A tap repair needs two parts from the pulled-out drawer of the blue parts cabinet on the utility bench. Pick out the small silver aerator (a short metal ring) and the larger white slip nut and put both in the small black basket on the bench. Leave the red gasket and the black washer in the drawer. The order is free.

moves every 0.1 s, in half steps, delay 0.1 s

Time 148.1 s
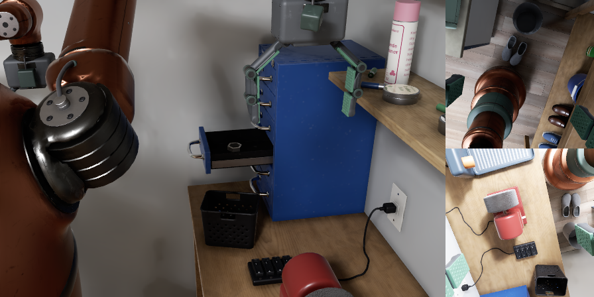C526 R530567415500600500401500486138e454511461 L397604487500600500599500515138e315546452

hold
Re494486492
Re484462476
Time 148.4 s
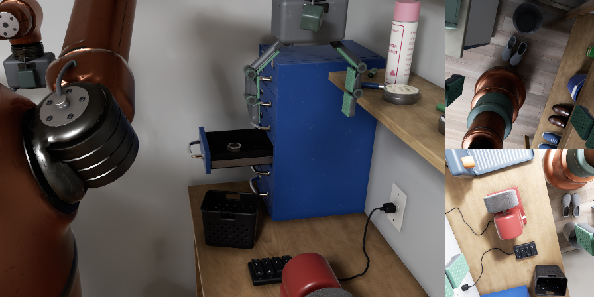C526 R530567415500600500401500486138e454511461 L398604487500600500599500515138e315546452

Re474440462
R498498498e469428450
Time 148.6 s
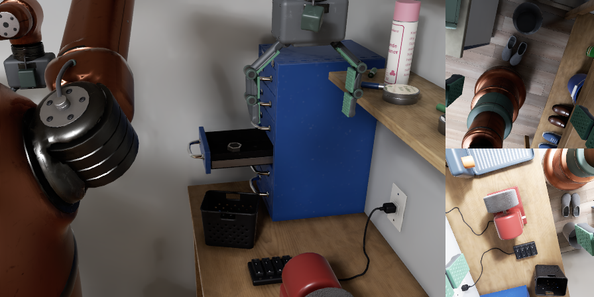C526 R530567416500600500401500486138e452507458 L398604487500600500599500515138e315546452

Re471426444
R498500504500498500460e471432446
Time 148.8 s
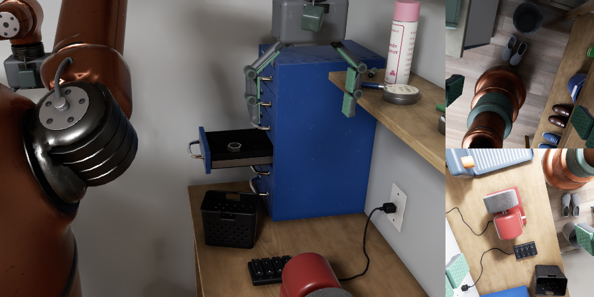C526 R530567415500600500401500486138e451504456 L398604487500600500599500515138e315546452

R496510524498490498460e468462466
R493522550496480498460e462492488
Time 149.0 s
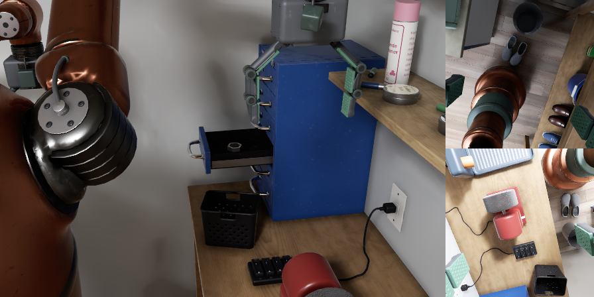C526 R530567416499600500401499485132e448496450 L398604487500600500599500515138e315546452

R485536580494466498460
R479546600492458498460
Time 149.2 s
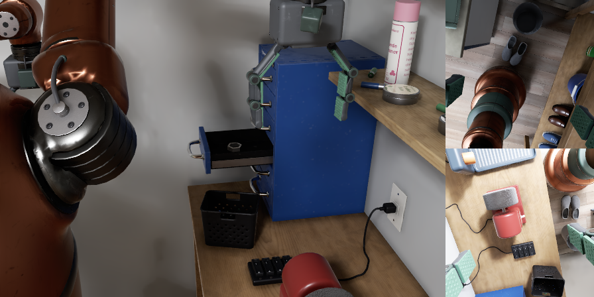C526 R530569419500600499402500480120e446496450 L398604487500600500599500515138e315546452

R477550610492452496460
R477550610492450496460e442542517
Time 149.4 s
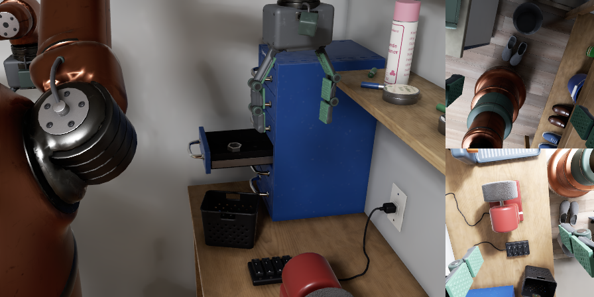C526 R528573430501600495406499465098e440501452 L398604487500600500599500515138e315546452

R479548606494448496462
R479548602494448496500
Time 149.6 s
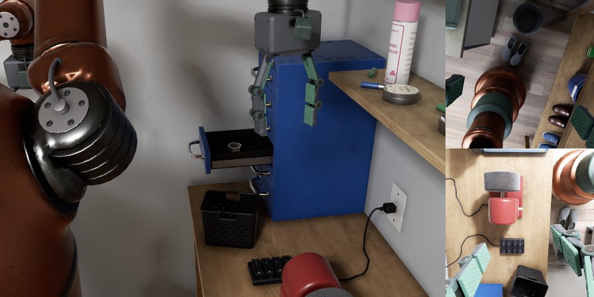C526 R526576436502600494410499456084e438503453 L397604487500600500599500515138e315546452

R481546600494448494500
R481546600496448494500
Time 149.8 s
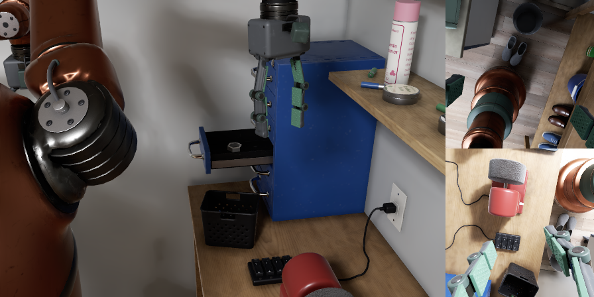C526 R525581446505600492419499441061e432507454 L398604487500600500599500515138e315546452

R481544598496448494500e460532504
R481542596496450494500e464528502
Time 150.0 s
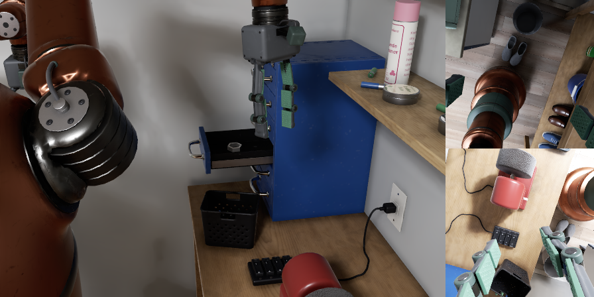C526 R523584452507599491426499433060e430509455 L398604487500600500599500515138e315546452

R481540594496450492500 L500498498
R481540592496450492500
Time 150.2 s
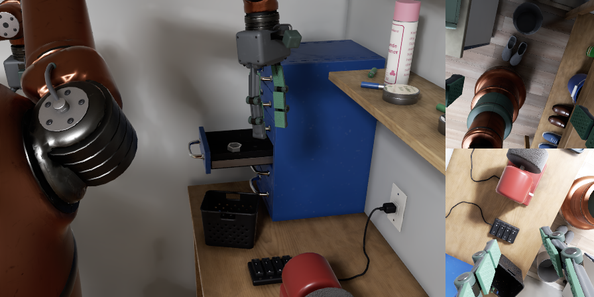C526 R522587460510599491436499423060e428511455 L398604487500600500599500515138e315546452

R481540592498448492500
R483540592498448492500
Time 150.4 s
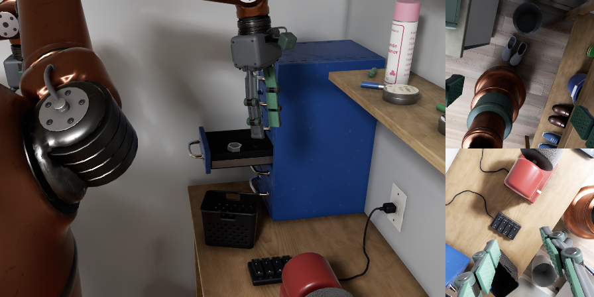C526 R520591469514599491450499413060e424515456 L398604487500600500599500515138e315546452

R483540590498448492500
R483540590498448492500e478524502
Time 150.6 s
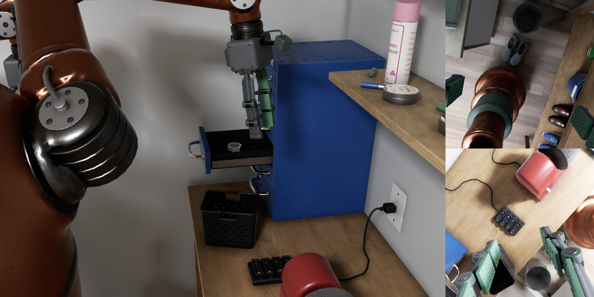C526 R519593474517598492460499408060e423517456 L398604487500600500599500515138e315546452

R481540590500448492500e480522502
R481538588500448490500e482522502
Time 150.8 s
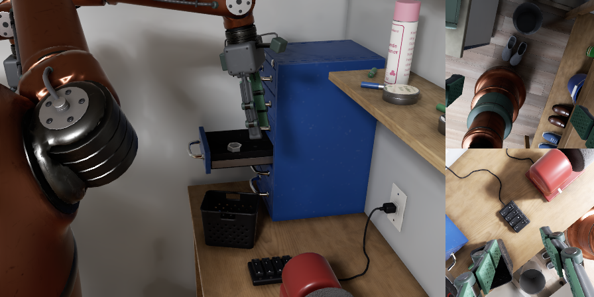C526 R518597483521598494476499403060e421520457 L398604487500600500599500515138e315546452

R481538590500450490500e484524502
R481538588500450490500
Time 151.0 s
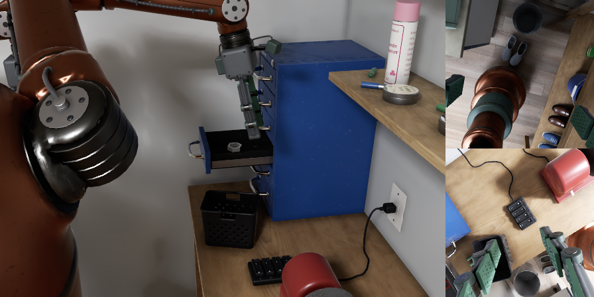C526 R516600490524597497490499401060e419522457 L398604487500600500599500515138e315546452

R481538590502450490500e494512502
R483538590502448490500e498506502
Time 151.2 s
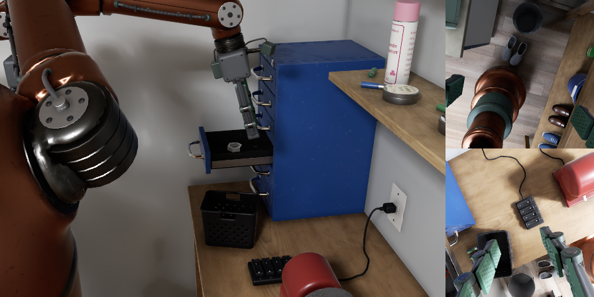C526 R515603496526597499500499400060e419523457 L398604487500600500599500515138e315546452

R483538590504448490500
R481538590504448492500
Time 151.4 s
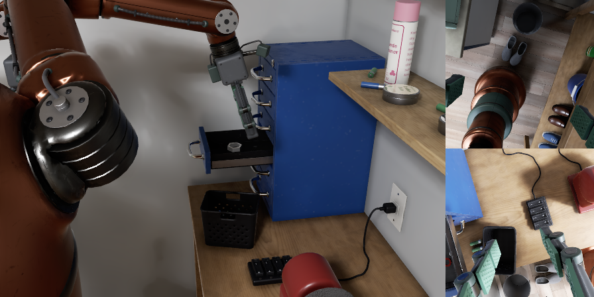C526 R514606503528596503514499401060e419524457 L398604487500600500599500515138e315546452

R481538592504448492500e510504506
R479538594506448492500e516502508
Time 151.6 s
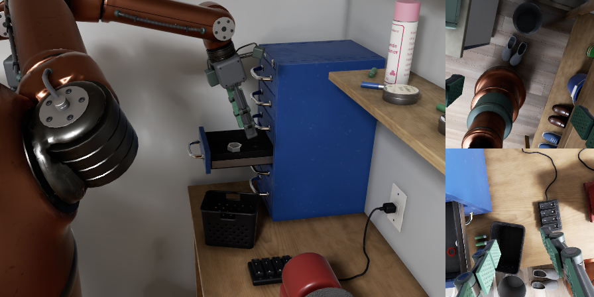C526 R512610512530595509531499405060e419525458 L398604487500600500599500515138e315546452

R481540594506450492500e518504510
R479538596506450492500
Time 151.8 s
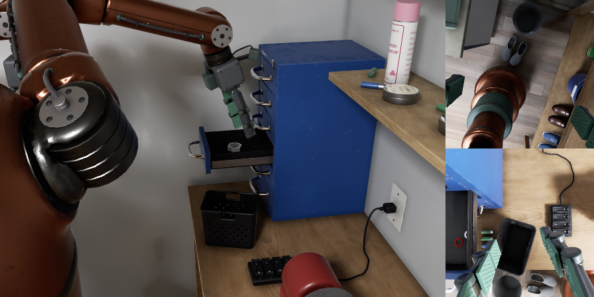C526 R511612517530595513541499409060e420525459 L398604487500600500599500515138e315546452

R479540596506450492500
R479540598508448492500e518534520
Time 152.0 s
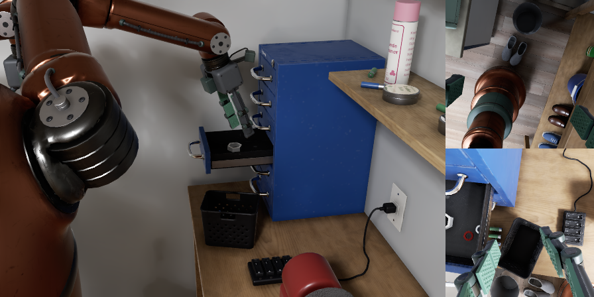C526 R509616527530593519556499417060e422527460 L398604487500600500599500515138e315546452

R479542600508448492500e516552524
R479544602508448494500e510578526
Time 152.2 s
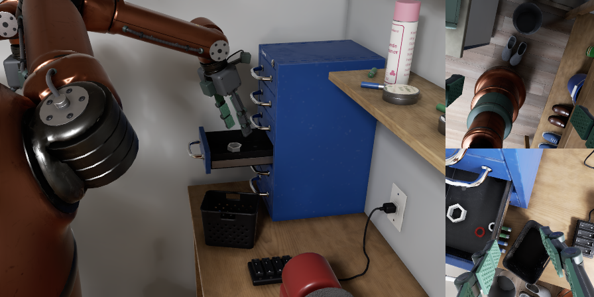C526 R508619532529593523564499423060e423528461 L398604487500600500599500515138e315546452

R479544604508448494500e508604528
R477546608510448494500e510622528
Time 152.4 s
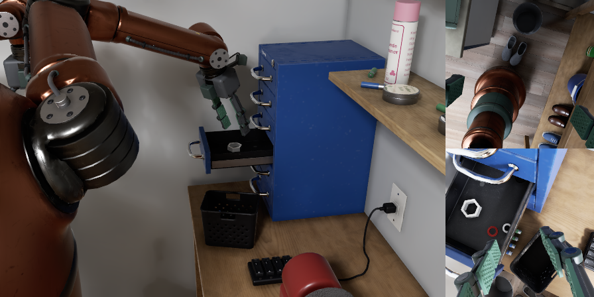C526 R506623543526592530576499435060e425537464 L398604487500600500599500515138e315546452

R475550612510448496500e524618526
R475552614510450496500
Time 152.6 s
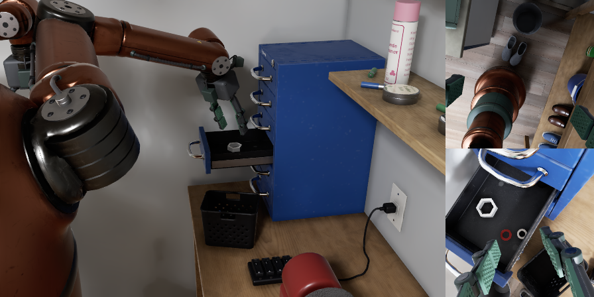C526 R505626549524591534583499444060e425542466 L398604487500600500599500515138e315546452

R479550604510454498500
R487544588510462498500
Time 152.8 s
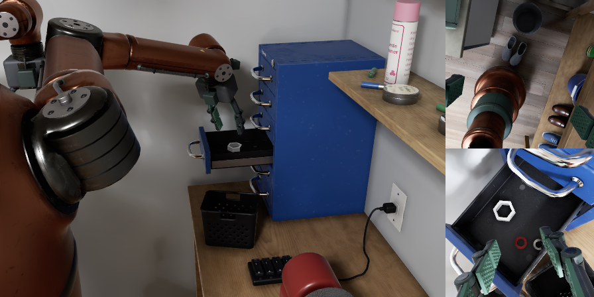C526 R502630558520590539590499456060e428551468 L397604487500600500599500515138e315546452

R493528558508474498500
hold
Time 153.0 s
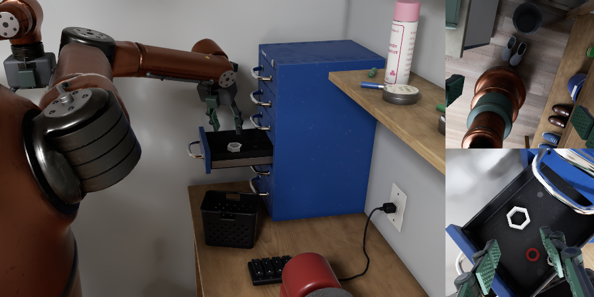C526 R502634565516589542594500465060e433555469 L398604487500600500599500515138e315546452

hold
hold
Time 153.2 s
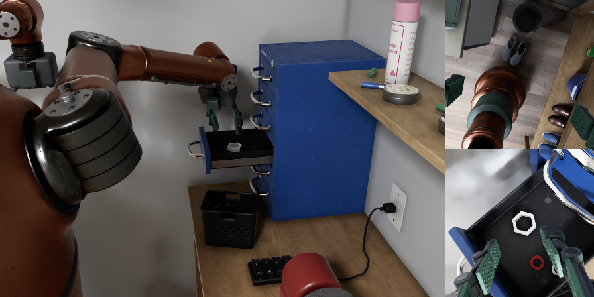C526 R501635567515588544595500469060e435557470 L398604487500600500599500515138e315546452

hold
R502502500
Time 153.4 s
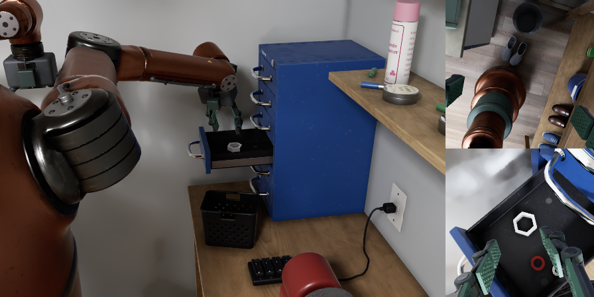C526 R501634567515588545595500469060e435558470 L397604487500600500599500515138e315546452

R508518510
R514536518
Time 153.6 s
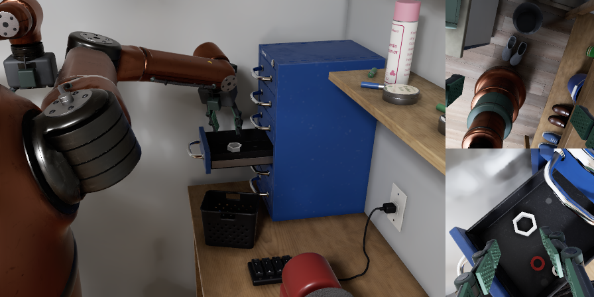C526 R501635568515588545595500469060e436558470 L398604487500600500599500515138e315546452

R522556528
R528568534
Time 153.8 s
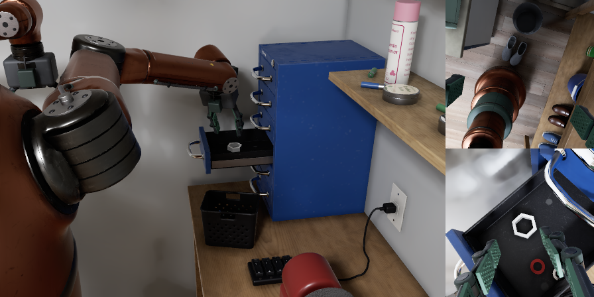C526 R502638569515588545595500469060e437559471 L397604487500600500599500515138e315546452

R528570534
R522566530
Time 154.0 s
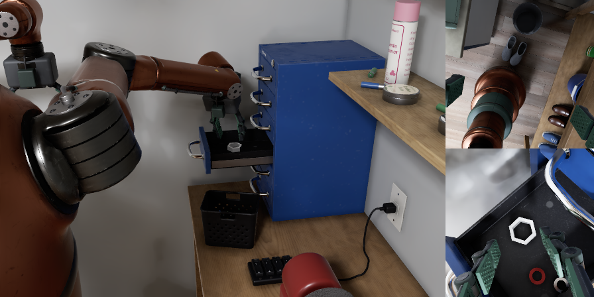C526 R505643572515588544595500469060e442563471 L398604487500600500599500515138e315546452

R514552524
R506540516
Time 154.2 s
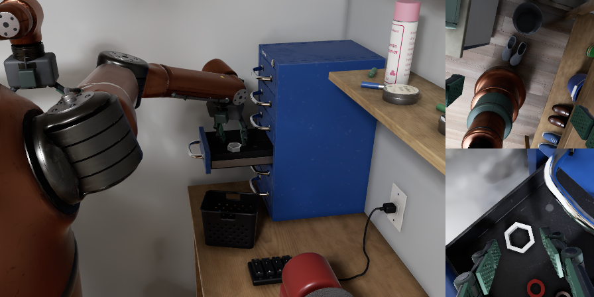C526 R507649574515588544595500469060e447568472 L398604487500600500599500515138e315546452

R502522510
hold
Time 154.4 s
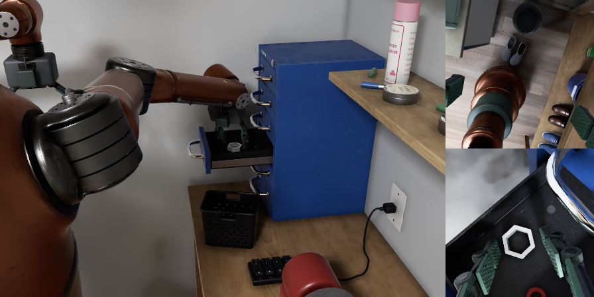C526 R507652576515588544595500469060e452571472 L398604487500600500599500515138e315546452

hold
R500500500
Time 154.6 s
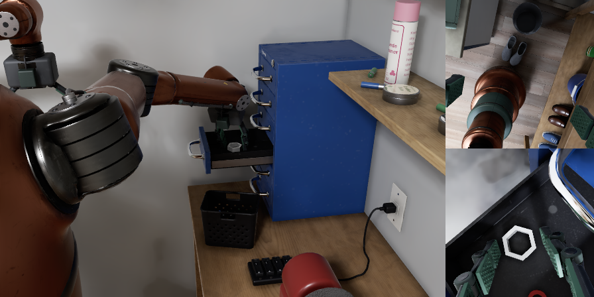C526 R507653576515588545595500469060e452572472 L398604487500600500599500515138e315546452

hold
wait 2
R500498500500502500500e500516498
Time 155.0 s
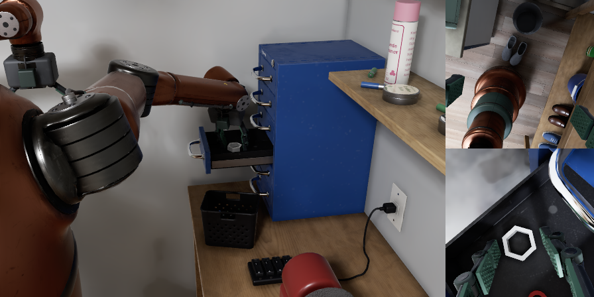C526 R507653576515588545595500469060e452572472 L398604487500600500599500515138e315546452

Re496530494
Re496542492
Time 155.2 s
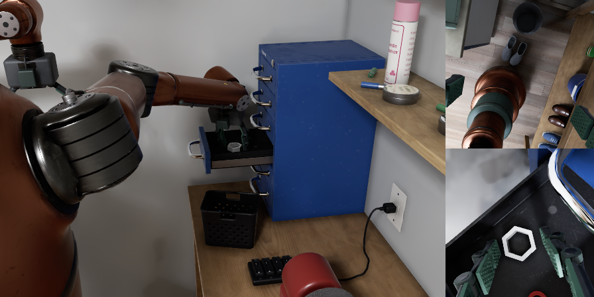C526 R507652576515588545595500468060e452572472 L398604487500600500599500515138e315546452

Re496546490
R498500500502500500477e498544494
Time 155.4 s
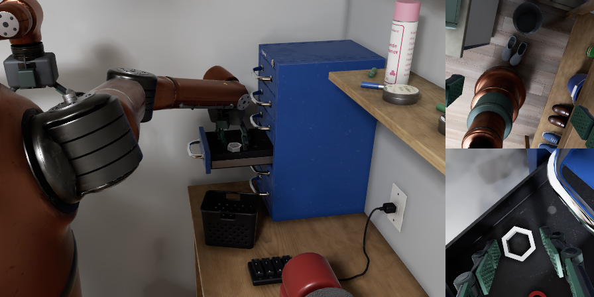C526 R507652576515588544595500468060e452577471 L398604487500600500599500515138e315546452

R500502498e498532496
Re498524496
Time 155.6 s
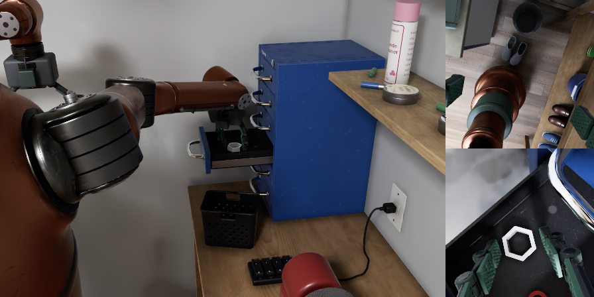C526 R507652576515588545595500468052e451580470 L398604487500600500599500515138e315546452

hold
R498500500500498500500
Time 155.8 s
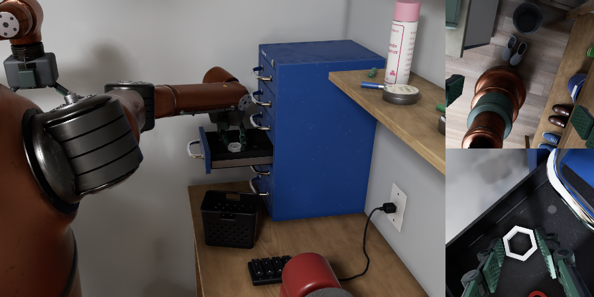C526 R507653576515588545595500468047e451581470 L398604487500600500599500515138e315546452

hold
hold
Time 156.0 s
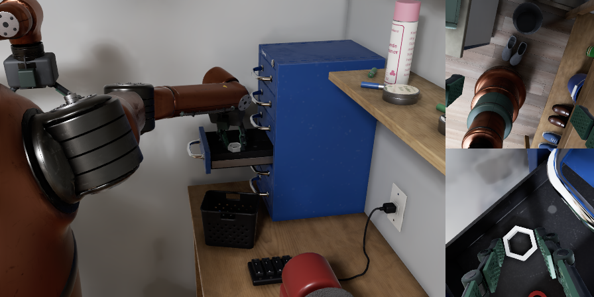C526 R507653576515588545595500468047e451582470 L398604487500600500599500515138e315546452

hold
hold
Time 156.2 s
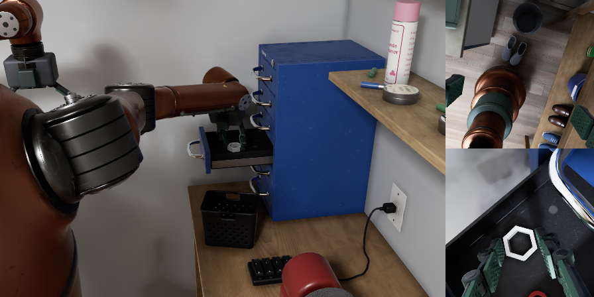C526 R507653576515588545595500469047e452582470 L398604487500600500599500515138e315546452

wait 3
R498488492
R494468478
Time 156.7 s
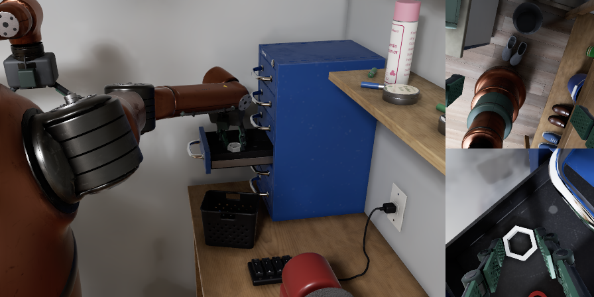C526 R507653576515588545595500469047e451582470 L398604487500600500599500515138e315546452

R487442454
R481420428498500500500
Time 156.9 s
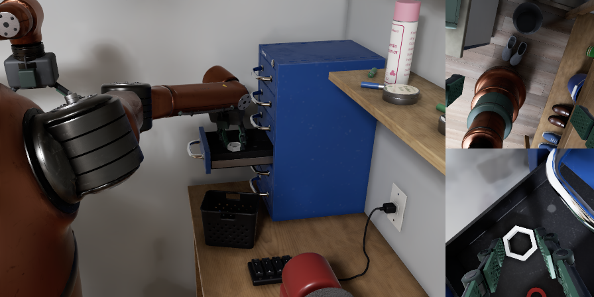C526 R507651575515588545595500469047e450581470 L398604487500600500599500515138e315546452

R479414402494498500500
R483420382492496502500
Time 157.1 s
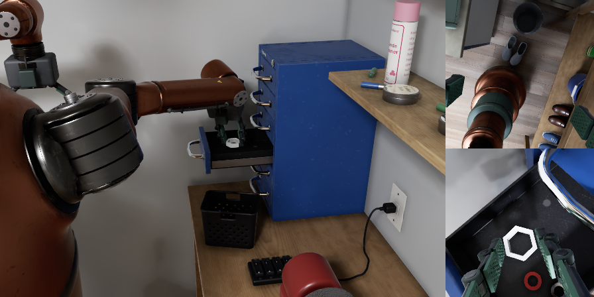C526 R505645569515588545595500469047e442579469 L398604487500600500599500515138e316546452

R488440368488492502500
R492462358486490504500
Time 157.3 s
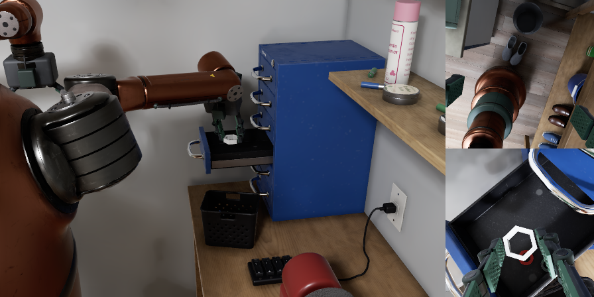C526 R504637557513589544596500470047e430575467 L397604487500600500599500515138e316546452

R494488354484490502500e440516475
R494512354484490504500e450532473
